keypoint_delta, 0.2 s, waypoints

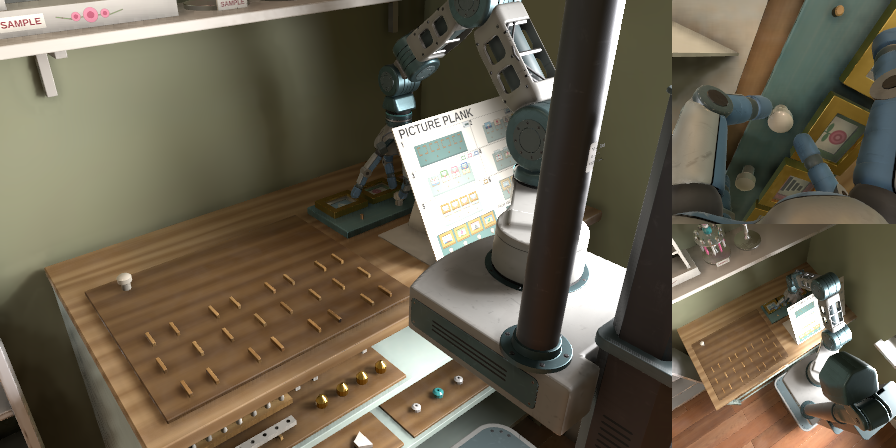R 127 581 1241, 0 100 0, -31 0 95, 38, tips 0 -29 156, 107 0 150, 0 28 156, -107 0 151. Base. Camera 645, -2 48 88, 100 4 0

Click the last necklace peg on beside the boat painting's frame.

R465485481503500496498499504t500499500i512500492m500503500r487500491 B500500500
